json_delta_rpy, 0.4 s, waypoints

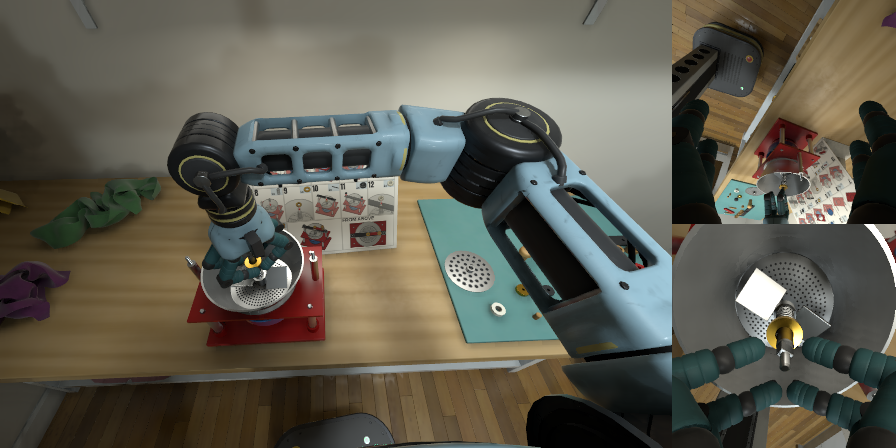R 383 82 1028, -1 0 -100, 50 -86 0, 23, tips 19 -20 109, 19 19 109, -19 10 108, -19 -9 108. L 248 473 1161, 8 -22 -97, 93 36 0, 112, tips 19 66 131, 19 -66 131, -19 -66 131, -19 66 131. Base. Camera 129 -10 1411, 64 -11 -76, -16 -99 0

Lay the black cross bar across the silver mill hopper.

{"right": {"position": {"x": 10.3, "y": -41.8, "z": 65.4}, "rotation": {"roll": 0.0, "pitch": 0.0, "yaw": -9.5}, "grip": 0.32, "thumb": {"thumb_x": 0.0, "thumb_y": -6.2, "thumb_z": 1.2}, "index": {"index_x": 0.0, "index_y": 6.6, "index_z": 1.4}, "middle": {"middle_x": 0.0, "middle_y": 15.7, "middle_z": 1.5}, "ring": {"ring_x": 0.0, "ring_y": -15.7, "ring_z": 1.5}}, "left": {"rotation": {"roll": 0.2, "pitch": -0.1, "yaw": 0.0}}, "base": {"forward": 0.0, "left": 0.6, "turn_left": 0.0}}
